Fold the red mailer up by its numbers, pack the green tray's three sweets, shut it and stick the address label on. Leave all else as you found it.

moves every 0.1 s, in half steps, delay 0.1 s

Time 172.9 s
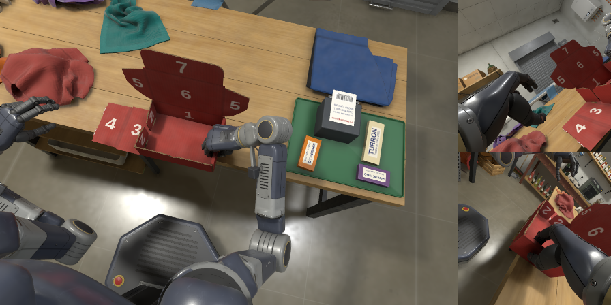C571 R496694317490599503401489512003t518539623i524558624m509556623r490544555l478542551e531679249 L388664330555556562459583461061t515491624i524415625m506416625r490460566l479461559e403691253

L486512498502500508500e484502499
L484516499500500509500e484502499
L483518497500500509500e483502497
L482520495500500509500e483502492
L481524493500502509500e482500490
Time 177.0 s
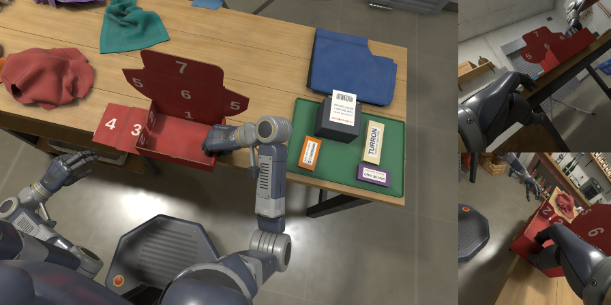C571 R496694317490599503401490512003t518539623i524558624m509556623r490544555l478542551e531679249 L396719315558558557459581459061t515491624i524415625m506416625r490460566l479461559e410688237

L523516536
L520510535
L504484533500506500500
L490454531500514500500
L488436527497520503500
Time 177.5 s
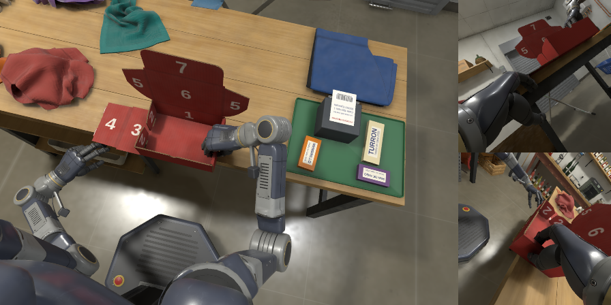C571 R496694317490599503401489512003t518539623i524558624m509556623r490544555l478542551e531679249 L399719324560558555457581460061t515491624i524415625m506416625r490460566l479461559e406689239

L495432522496522506500
L502432519494520507500
L508430516494520507500t500499500m500501500
Rm496487493 L515432513493524510500i500501500m500499500
L521434512494528511500m500501500
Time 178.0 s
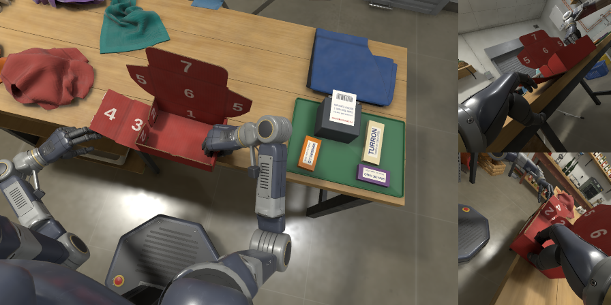C571 R496694317489599502401489513003t518539623i524558624m509556623r490543555l478542551e531679249 L399701329565564540445577467060t515491624i524415625m506417625r490460566l479461559e397691247

L530438513494530511500m500499500
L535440510495530513500m500501500
L539444508496532515500i500501500m500499500
L542450509496532515500t500499500m500501500
L545460508496532515500m500501500
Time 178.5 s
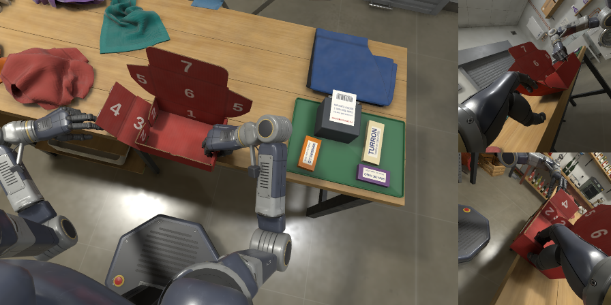C571 R496694317489599502401489512003t518539623i524558624m506556623r490543555l478542551e532679249 L408685331564574517428567482058t515490624i524417626m506417625r490460566l479461559e387691260

L549466506497532517500i499500500
L551470505498530519500t500499500
L554474504499530518500e475484556
L562482500501528517500m500499500
L569490497502524519500i501500500m500498500
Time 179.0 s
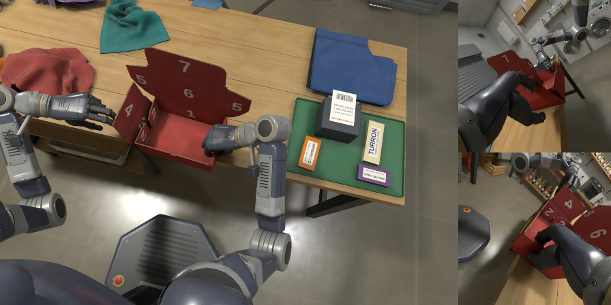C571 R496694317490599502401490512003t518539623i524558624m506556623r490544555l478542551e532679249 L423676331552586497415552506056t515489624i523418626m506419625r490460566l479461559e380688275

L571496496502522519500
L566502496503520516500
L557512496503514516500
L548520495504508514500
L539532493502502510500i499495500
